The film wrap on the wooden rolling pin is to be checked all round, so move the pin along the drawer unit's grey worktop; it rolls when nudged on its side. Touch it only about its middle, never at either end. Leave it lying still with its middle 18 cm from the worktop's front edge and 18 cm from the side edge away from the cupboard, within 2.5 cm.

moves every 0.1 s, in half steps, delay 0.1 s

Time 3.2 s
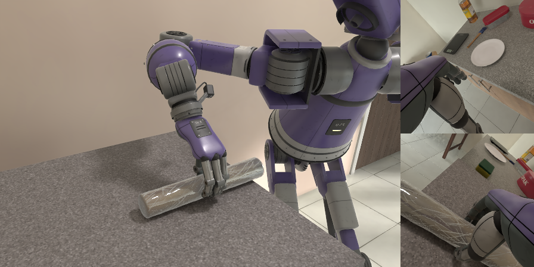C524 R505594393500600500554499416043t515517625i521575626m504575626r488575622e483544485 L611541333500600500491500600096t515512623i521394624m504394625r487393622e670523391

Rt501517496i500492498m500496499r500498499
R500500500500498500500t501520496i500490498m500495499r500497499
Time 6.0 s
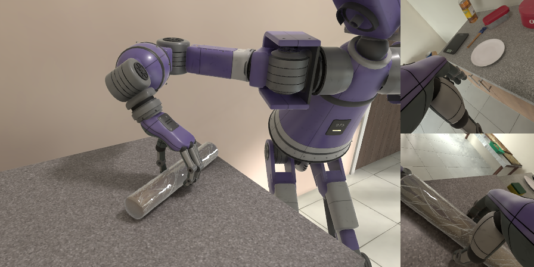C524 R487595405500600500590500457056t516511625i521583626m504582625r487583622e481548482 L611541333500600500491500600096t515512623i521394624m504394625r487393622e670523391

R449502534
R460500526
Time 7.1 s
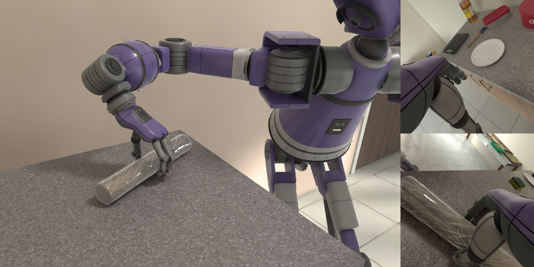C524 R474595414500600500590500457061t515509625i521585626m504585625r487586622e482548485 L611541333500600500491500600096t515512623i521394624m504394625r487393622e670522391

R496478503t500488500i500512500m500512500r500512500
R498460500
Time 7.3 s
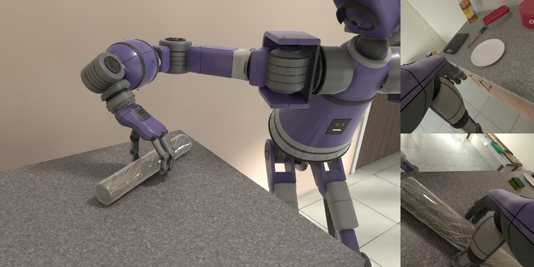C524 R473593414500600500590500457079t515500625i521594626m504594626r487595622e482548485 L611541333500600500491500600096t515512623i521394624m504394625r487393622e670522391

R502434500
R507414503
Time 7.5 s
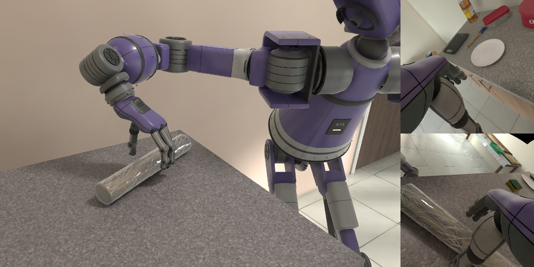C524 R473586414500600500590500457085t515497625i521597626m503597625r487597622e482547485 L611541333500600500491500600096t515512623i521394624m504394625r487393622e670522391

R516410507
R523420512e503492504
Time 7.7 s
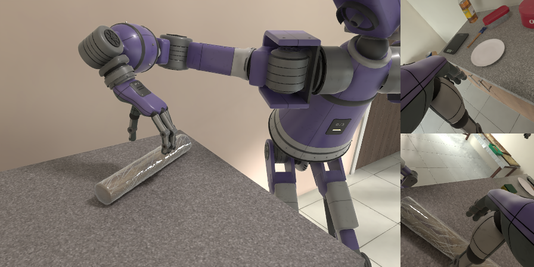C524 R474578414500600500590500457085t515497625i521597626m503597625r487597622e482546485 L611541333500600500491500600096t515512623i521394624m504394625r487393622e670522391

R523444514e503500506
R518466511
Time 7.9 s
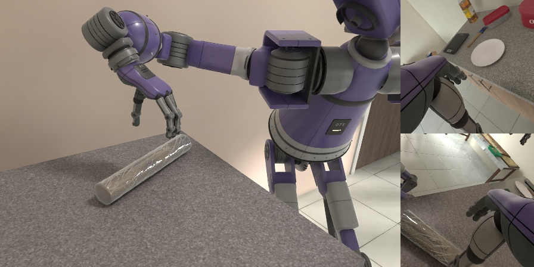C524 R477569416500600500590500457085t515497625i521597626m503597625r487597622e483545485 L611542333500600500491500600096t515512623i521394624m504394625r487393622e670523391

R511486504
hold
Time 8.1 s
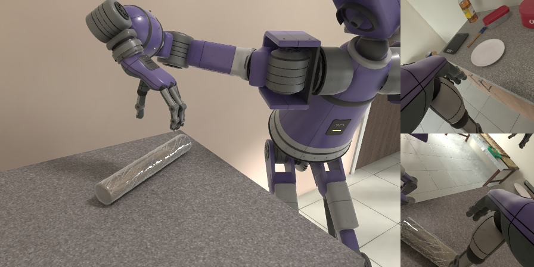C524 R479567417500600500590500457085t515497625i521597626m503597625r487597622e483544486 L611541333500600500491500600096t515512623i521394624m504394625r487393622e670523391

R500500500
hold
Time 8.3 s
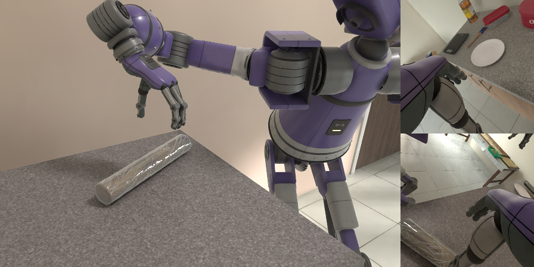C524 R479567417500600500590500457085t515497625i521597626m503597625r487597622e483544486 L611541333500600500491500600096t515512623i521394624m504394625r487393622e670523391

hold
hold
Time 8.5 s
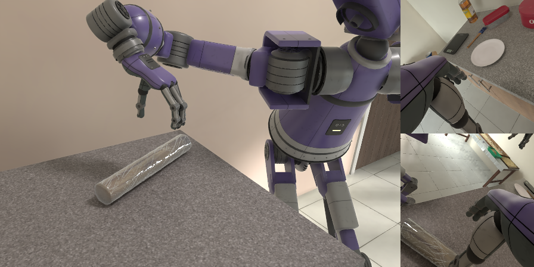C524 R479567417500600500590500457085t515497625i521597626m503597625r487597622e483544486 L611541333500600500491500600096t515512623i521394624m504394625r487393622e670523391

hold
hold
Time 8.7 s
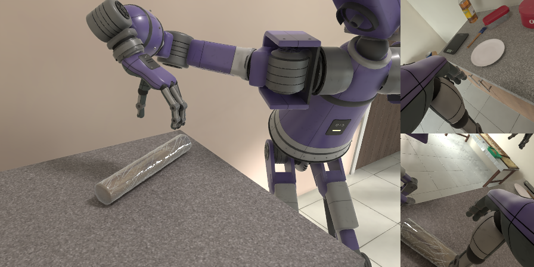C524 R479567417500600500590500457085t515497625i521597626m503597625r487597622e483544486 L611541333500600500491500600096t515512623i521394624m504394625r487393622e670523391

hold
hold
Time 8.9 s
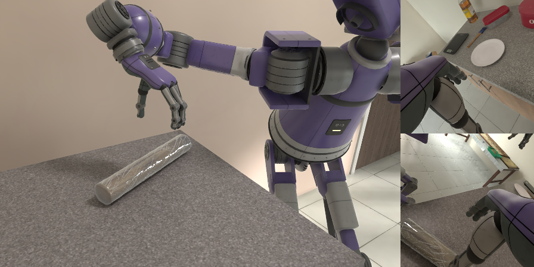C524 R479567417500600500590500457085t515497625i521597626m503597625r487597622e483544486 L611541333500600500491500600096t515512623i521394624m504394625r487393622e670523391

done
